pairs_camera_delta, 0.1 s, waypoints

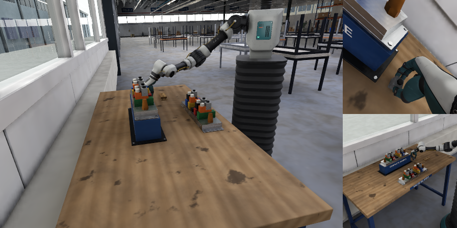R -154 -92 1352, 4 93 37, -95 16 -29, 21, tips 15 30 124, 23 66 125, 5 66 125, -10 40 63, -21 39 57. Base. Camera 1327, -4 -93 -37

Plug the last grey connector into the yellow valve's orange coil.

position x=-1 y=-14 z=-6 rotation rx=+0.3 ry=-0.4 rz=-0.2 grip=-15 thumb thumb_x=+4 thumb_y=+32 thumb_z=-14 index index_x=-2 index_y=-18 index_z=-6 middle middle_x=+0 middle_y=-16 middle_z=-7 ring ring_x=+0 ring_y=+0 ring_z=-4 little little_x=+0 little_y=+0 little_z=-2 | base forward=+0 left=+0 turn_left=+0.0
